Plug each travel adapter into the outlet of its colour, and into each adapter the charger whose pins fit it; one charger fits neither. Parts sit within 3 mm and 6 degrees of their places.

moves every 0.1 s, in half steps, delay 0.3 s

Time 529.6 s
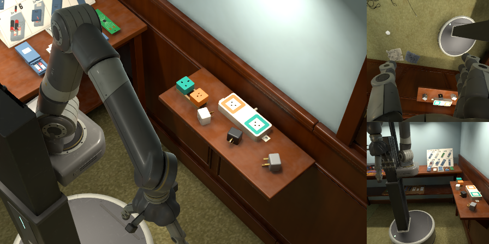C553 R489834417500600500427500568152t500408676i530590678m500590678r470590678e440738499

hold
Ri500503499r500503499
Ri500513494r500513494
Ri500520490r500520490
Ri500528483r500528483
Ri500522485r500522485
Ri500512491r500512491
Ri500506495r500506495
Ri500503497r500503497
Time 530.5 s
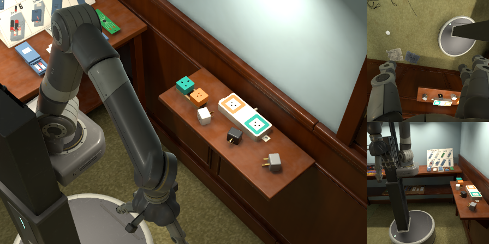C553 R489834417500600500427500568152t500407676i530618663m500590678r470618663e440738499

hold
Ri500503498r500503498 B501500504
Ri500504496r500504496 B504500515
Ri500503497r500503497 B509500529
Ri500501499r500501499 B513500543
R503500505 B517501554
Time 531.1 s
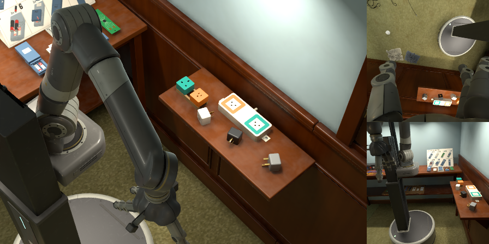C553 R490834419500600500425500567152t500407676i530623658m500590678r470623658e441738500

B519501563
B521501568
B521501571
B521501571
B520501567
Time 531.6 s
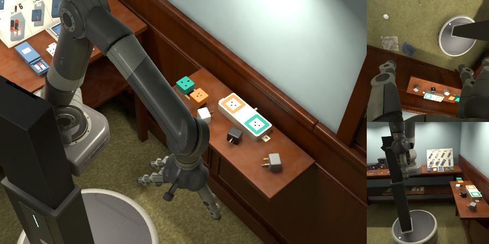C553 R511834448500600500413500549152t500407676i530625657m500590678r470625657e444738516

B519501560
B516501551
B512501539
B508500526
R499500496 B504500511
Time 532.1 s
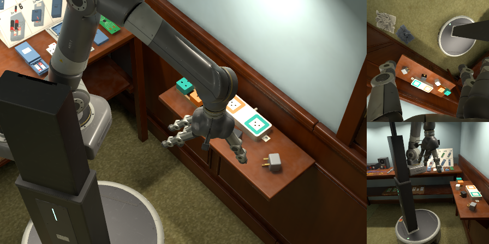C553 R525834485500600500404500527152t500407676i530625657m500590678r470625657e444738534

hold
hold
hold
hold
R501494515t500502500m500498500
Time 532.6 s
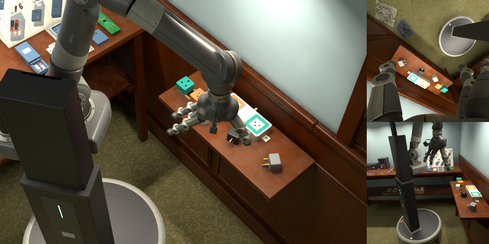C553 R527834492500600500402500522152t500407676i530625657m500590678r470625657e444738538

R504486529t500511500m500489500
R503484552t500512500m500488500
R503486572500496500500t500511499m500489499
R499494594502482500500t500508499m500490499
R492504607504464499500t500507500m500489500
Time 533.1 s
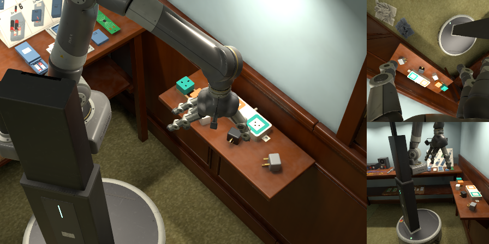C553 R528832498500600500402500522141t500416677i530625657m500580679r470625657e441737538

R490514598506440499500t500506500m500488500
R490518578508422500500t500507500m500488500
R493518564510414502500t500507500m500488500
R492518556510412502500t500508500m500488500
R491518551509414504500t500508499m500488500
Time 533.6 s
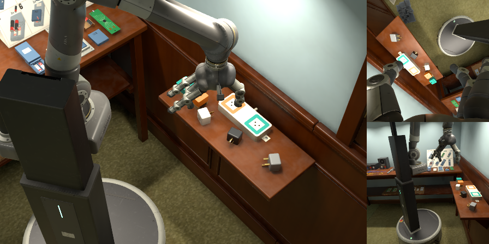C553 R526834524500600504403501478113t500427676i530625657m500564678r470625657e433735536

R492518547509414506500t500509499m500488500
R495518546507414506500t500509500m500488500
R493520543505414505500t500510500m500490500
R491520541503414505500t500510500m500495500
R491520541501414506500t500510500m500496500
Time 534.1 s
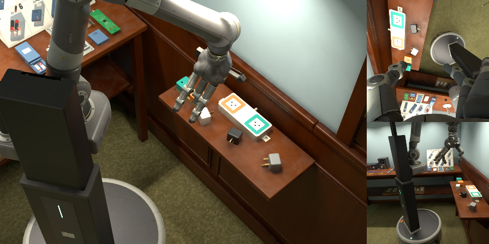C553 R524839538490599507453502412084t500438676i530625657m500546678r470625657e438737541

R493518542501414506500t500510500m500498500
R492520539501414504500t500512500
R490520539500416502500t500503500m500493499
R490520539500416502500t500515498i500495504m500475494r500495504
R490520539500414502500t500505500i500501500m500501500r500501500
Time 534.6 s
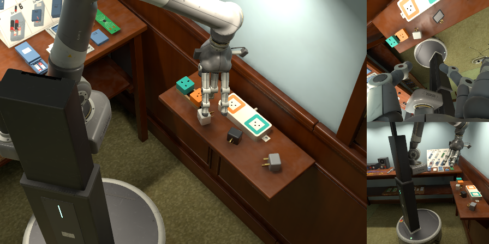C553 R521844550483598496534503406064t500452676i530625657m500539678r470625657e442739546

R490522537500416500500t500503500i500501499r500501499
R488520536500416500500
R488520536500414498500
R488522536502416498500
R489522532502416498500
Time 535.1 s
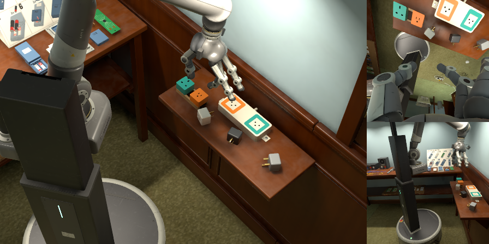C553 R519850560490598484593503462054t500459676i530624657m500537678r470624657e440738548

R489522532504416499500
R489524534504416499500
R489526534506414501500
R489524534506414501500
R489526532505416503500
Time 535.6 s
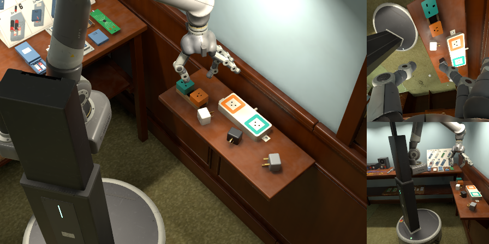C553 R516857570506599484590502543056t500459676i530624657m500539678r470624657e435737546

R489528532505416505500
R491530535507414506500
R491530535505414507500
R488532536502414509500
R489538541502414509500
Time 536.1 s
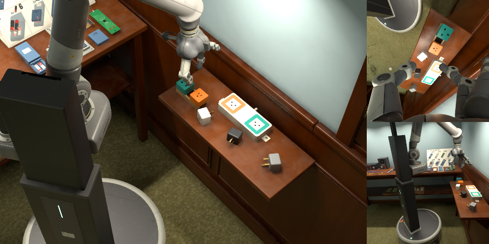C553 R513865580510599497528500596057t500459676i530624657m500539678r470625657e436737546

R489544545502414509500
R486552548500418510500
R485562552498438508500
R485568552499462504500
R486562538502484500500
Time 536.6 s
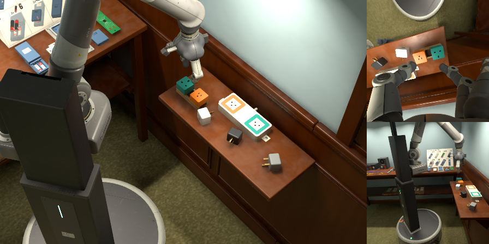C553 R509876591500600502448498585057t500459676i530624657m500539678r470625657e446741552

R491548525502496498500
R496530511
R499514504
hold
hold
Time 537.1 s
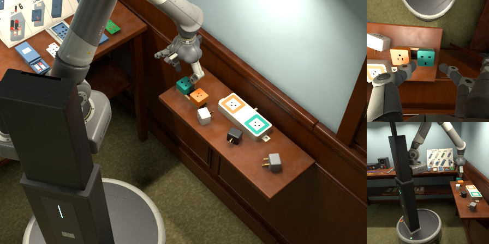C553 R507891601498600502433498574057t500459676i530624657m500539678r470624657e455748561

hold
hold
R497506493500502500500
R497514487
R498522489500502502500
R497528493
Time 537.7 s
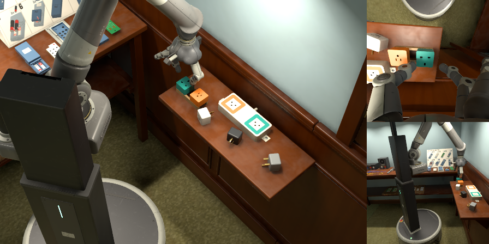C553 R506892600499600502434497575057t500459676i530624657m500539678r470625657e455748561

R498528498
R498524500
R500518502
R500512502
hold
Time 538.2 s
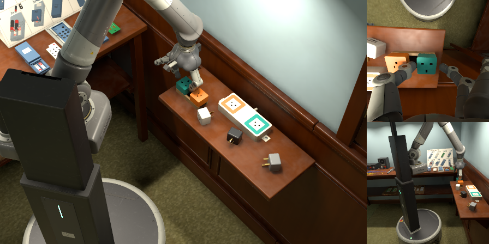C553 R506899599498600502435497576057t500459676i530624657m500539678r470624657e459750563

hold
hold
hold
Rt500508500m500492500
Rt500512500m500488500
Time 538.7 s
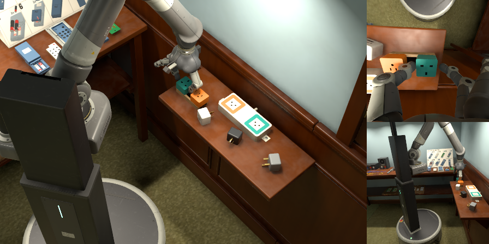C553 R506901599498600502435497576057t500459676i530624657m500539678r470625657e460751564

Rt500512500m500488500
Rt500500499m500499500
Rt500513496i500497503m500477493r500496503
Rt500528489i500493506m500456480r500493506
Rt500539483i500493506m500444468r500492506
Ri500492506m500445470r500492506
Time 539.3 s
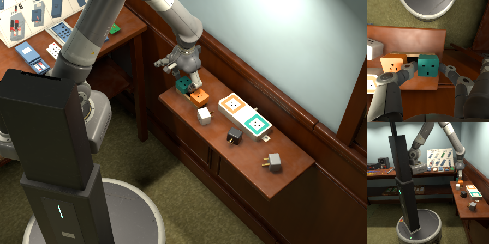C553 R506901599498600502435497576045t500464676i530624657m500533678r470624657e460751564

R500492498t500539483i500492506m500444469r500492506
R502478498i500492506r500492505
R508458493t500538484i500492505r500492505
R517442487i500492505r500492505
R536436475i500492505r500492504
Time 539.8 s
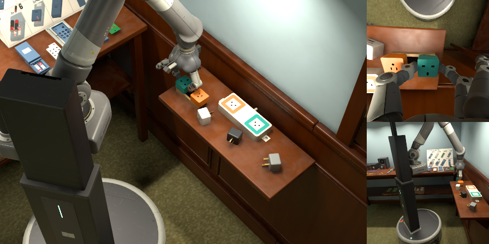C553 R506899599498600502435497576042t500466675i530612667m500532678r470612667e459750563

R562438458i500492505r500493504
R579448443i500492504r500493504
R589464437
R591482435r500494503
R594494434i500496501
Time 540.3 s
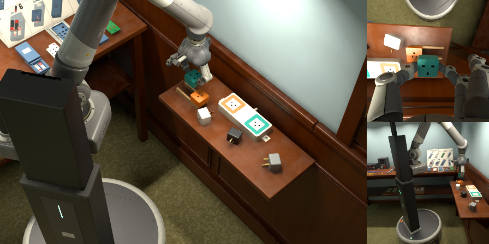C553 R519882589498600502435497576042t500466675i530600674m500532678r470600673e456746554

R594502432502502500500
R594508432
R594516434500500500500
R591522435
R584526440
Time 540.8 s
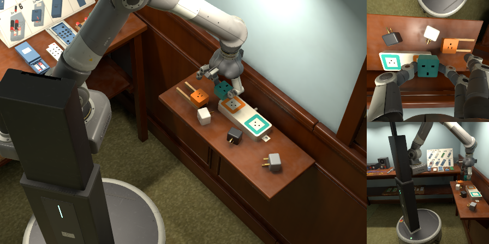C553 R545881571497600503435495576042t500466675i530594676m500532678r470595676e470753549

R574528448
R557528461
R538526473
R522520484
R508510493500500498500
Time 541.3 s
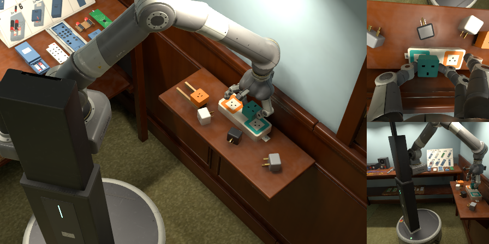C553 R567888555496600503435495576042t500466675i530594676m500532678r470595676e487766544

hold
R500500502
hold
R500500500
hold
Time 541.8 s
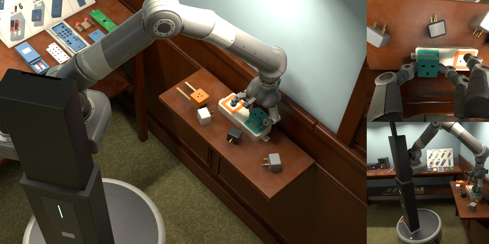C553 R570891553497600503435495576042t500466675i530594676m500532678r470595676e489768543

R498502500
R499506504
R499508506
R499510506498498500500
R500510502
R500510500
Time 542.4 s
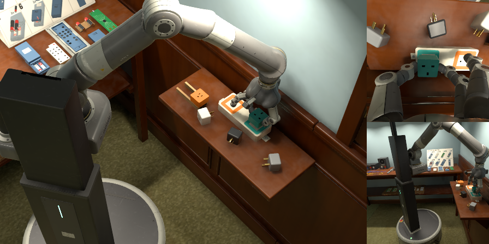C553 R570892554497600503435495576042t500466675i530594676m500532678r470595676e489769543

R500510500
R500510500
R500512500
R500516500
R498518500
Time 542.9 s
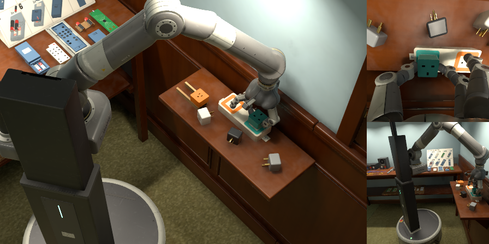C553 R570895554497600502434496575042t500466675i530594676m500532677r470595676e490770544

R498516500
R498516500
R500522500
R500524500
R498528500
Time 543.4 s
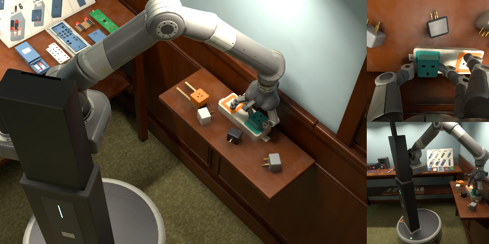C553 R570896554497600502434496575042t500466675i530594676m500532677r470595676e491771544

R498532500
R500532500
R502502500
R500502502
hold
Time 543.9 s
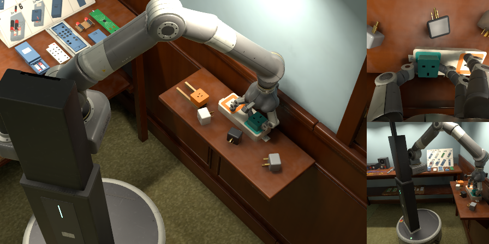C553 R570898554497600503434496575042t500467674i530594676m500533677r470595676e492772544

hold
hold
hold
R500498502
R500494502
